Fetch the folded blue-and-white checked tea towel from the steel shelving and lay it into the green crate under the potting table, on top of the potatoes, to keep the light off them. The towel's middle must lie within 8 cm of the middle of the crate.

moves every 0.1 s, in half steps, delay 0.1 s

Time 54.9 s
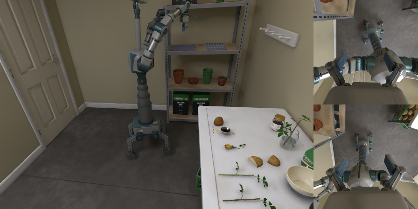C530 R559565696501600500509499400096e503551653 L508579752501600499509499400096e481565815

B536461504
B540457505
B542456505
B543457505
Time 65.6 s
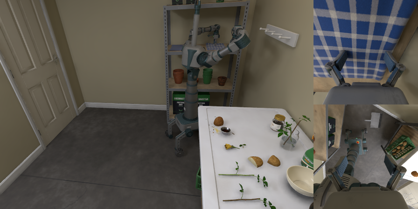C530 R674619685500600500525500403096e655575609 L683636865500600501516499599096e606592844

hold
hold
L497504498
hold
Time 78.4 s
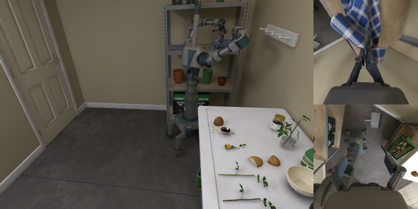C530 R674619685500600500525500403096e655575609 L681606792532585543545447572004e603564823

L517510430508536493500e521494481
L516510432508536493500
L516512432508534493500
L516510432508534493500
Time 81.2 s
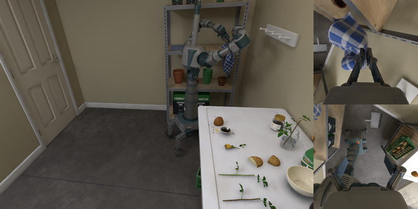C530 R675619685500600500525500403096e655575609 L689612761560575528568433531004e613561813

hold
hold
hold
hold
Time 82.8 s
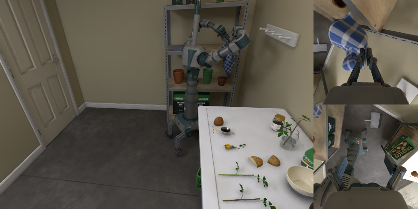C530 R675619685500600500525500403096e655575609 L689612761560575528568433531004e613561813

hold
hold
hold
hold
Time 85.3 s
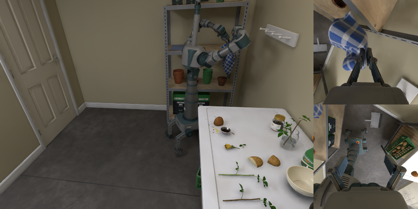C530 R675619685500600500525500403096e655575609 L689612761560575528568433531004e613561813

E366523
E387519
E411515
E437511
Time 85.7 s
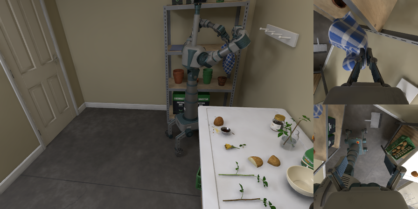C530 R675619685500600500525500403096e655575609 L689612761560575528568433531004e613561813

E464506
hold
hold
hold
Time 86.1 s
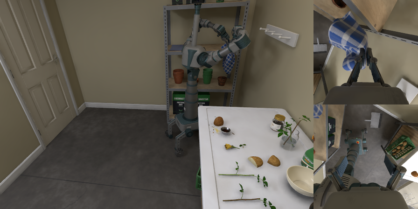C530 R675619685500600500525500403096e655575609 L689612761560575528568433531004e613561813

hold
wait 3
B494498499
B484494497
B473489494
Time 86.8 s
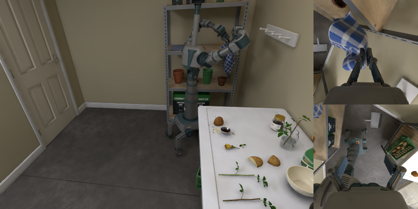C530 R674619685500600500525500403096e654575608 L689612761560575528568434531004e612561812

B464485492
B455481491
B448479489
B443478488
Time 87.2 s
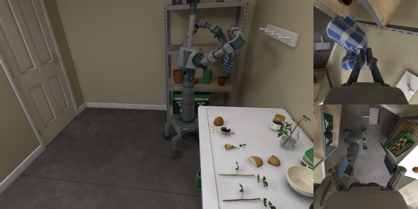C530 R660619673500600500523500403096e638575596 L676612749561575526568433530004e601561801

B441478488
B441478488
B443478488
B447480489
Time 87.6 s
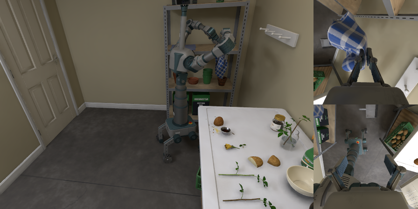C530 R636619653500600500519500402096e611575579 L655612728562574524569433527004e582561785

B454482490
B462485492
B473489494
B483493496
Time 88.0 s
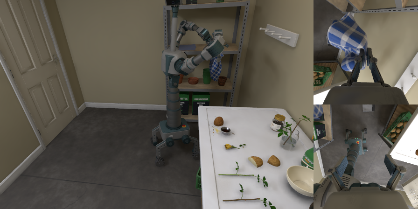C530 R616619638500600500516500401096e590575565 L637612712563574523570433525004e567561772

hold
B495497499
B490493498
B483488496
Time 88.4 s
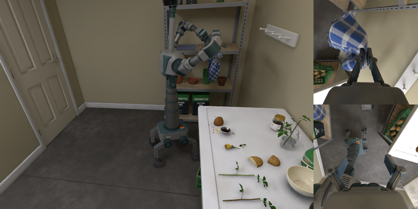C530 R612619635500600500516500401096e584575562 L634612710563575522571434525004e562561769

B476484494
B468479492
B462475491
B457472490
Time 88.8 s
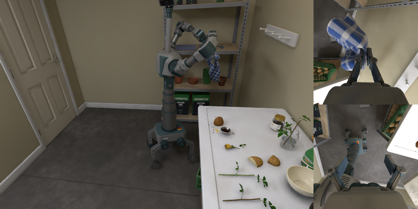C530 R601619627500600500514500401096e573575552 L625612700563575520571433523004e555561759

B452470488
B448468487
B445466487
B443465486
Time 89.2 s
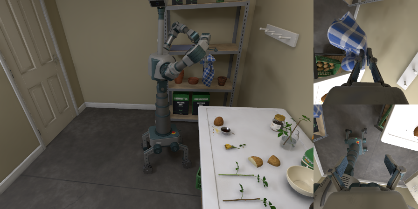C530 R582619606500600500510500401096e550575534 L608612679564575519572433521004e540561741

B442464485
B441463485
B441463486
B444465486
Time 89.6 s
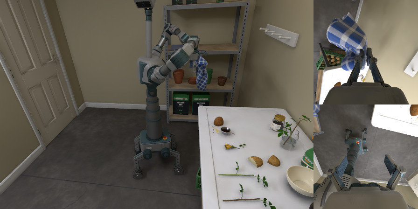C530 R556619584500600500506500400096e521575513 L585612656565575516573433518004e520561721

B446466487
B449468488
B454471488
B459474489
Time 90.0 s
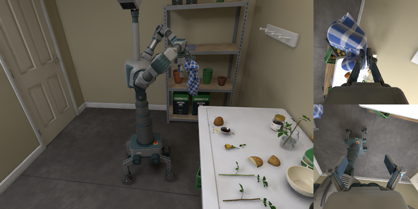C530 R530619563500600500502500400096e493575495 L562612634565574513573433514004e501561703

B463476491
B470481493
B476485494
B483489496
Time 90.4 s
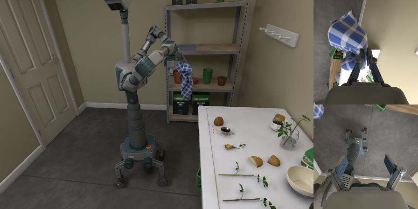C530 R514619551500600500499500400096e474575483 L548612621566574512573433513004e487561691

B491494498
B497497499
B498495499
B496488498
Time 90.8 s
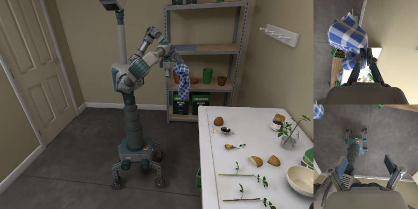C530 R507619546500600500498500400096e468575480 L542612616566574511573433512004e483561687

B492481497
B489473496
B486467495
B484461495
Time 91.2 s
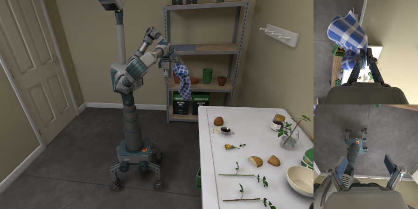C530 R505618543500600499497499400096e463575471 L540612612566575509574434512004e480561678

B481456494
B479452492
B477448491
B476445491
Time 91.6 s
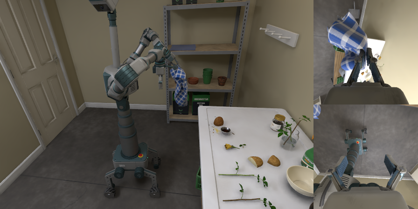C530 R494619518500600500495500400096e452576450 L531612586566575509574433510004e474561657

B474441491
B473438490
B472435490
B473435490
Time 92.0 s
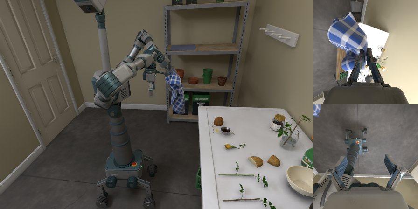C530 R480619491500600500492500400096e436575424 L519612558566575507574433508004e464561631

B472435490
B472436490
B473438490
B474440490
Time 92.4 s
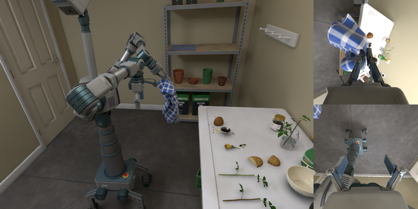C530 R464619460500600500489500401096e418575396 L505612526566575505574433505004e452561601

B475442491
B477446492
B479451492
B481456493
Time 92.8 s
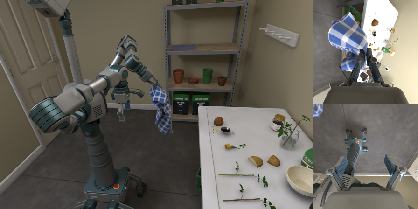C530 R448619433500600500487500401096e401575371 L491612498567574503574433503004e440561576

B483461494
B486467494
B489473496
B492480497
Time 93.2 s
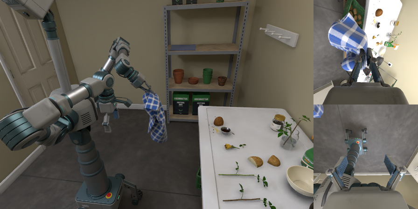C530 R438619417500600500485500401096e389574354 L482612481567574502574433502004e432561558

B494487498
B497494499
hold
hold
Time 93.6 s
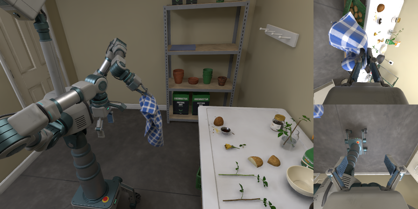C530 R433619409500600500484500401096e385574349 L477612472567574501574433501004e429561552

hold
hold
hold
hold
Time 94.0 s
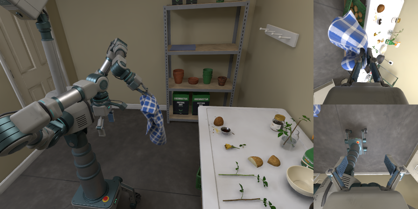C530 R434619410500600500484500401096e385575349 L478612474567575501575433501004e429561552

hold
hold
hold
hold
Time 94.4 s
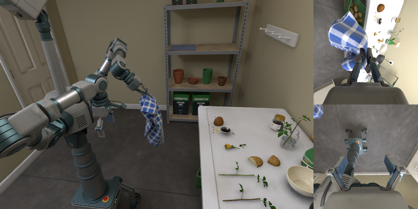C530 R434619409500600500484500401096e384575348 L478612473567575501574433501004e429561551

E503500
E516500
E537500
E563499
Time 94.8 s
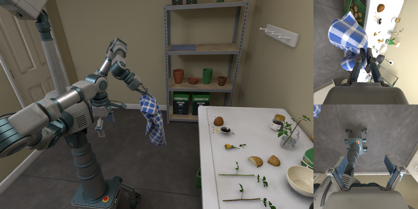C530 R434619409500600500484500401096e384575348 L478612473567575501575433501004e429561551

E589499
E613498
E634498
E652498
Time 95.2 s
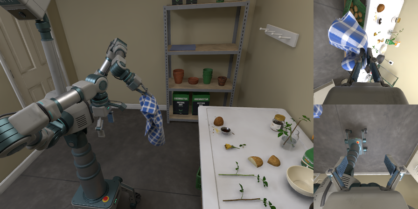C530 R434619409500600500484500401096e385575348 L478612473567575501574433501004e429561551

E664497
E671497
E674497
E672498
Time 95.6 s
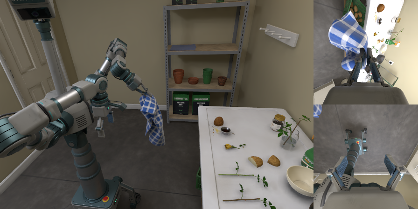C530 R434619409500600500484500401096e385575348 L478612473567575501575433501004e429561551

E665498
E652498
E635498
E614498
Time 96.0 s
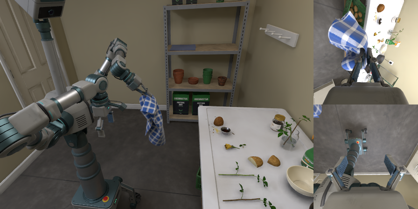C530 R434619409500600500484500401096e385575348 L478612473567575501575433501004e429561551

E590498
E562499
E535499
hold
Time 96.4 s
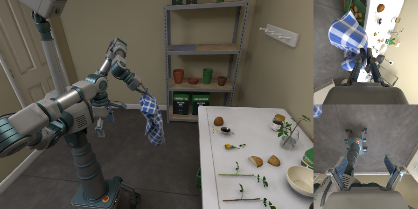C530 R434619409500600500484500401096e384575348 L478612473567575501575433501004e429561551

hold
hold
hold
hold
hold
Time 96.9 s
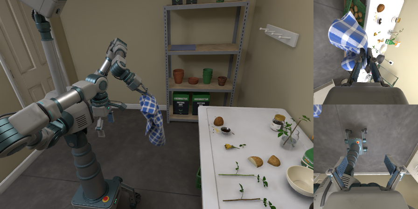C530 R434619409500600500484500401096e384575348 L478612473567575501575433501004e429561551

hold
hold
R498502502e512514497 L498502502e510512499
R498510502e523536490 L498510502e520528502
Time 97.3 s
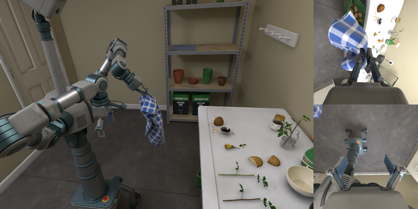C530 R434619409500600500484500401096e384575348 L478612473567575501575433501004e429561551

R500518502e529552489 L500518502e524540503
R502526502e531558489 L502526502e526548503
R500532502e531564491 L500534502e526554501
R498540504e531570491 L498540502e526560501
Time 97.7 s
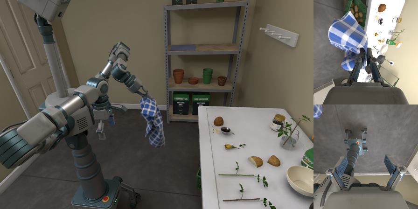C530 R434623409500600500484500401096e390585346 L478617473567575501575433501004e433568552

R498546504500500502500e531574491 L498546502e528564501
R498552502e533576491 L500552502e530566499
R500546502e529570493 L500548502500500502500e528562499
R500536502e523558496 L500538502e522554498
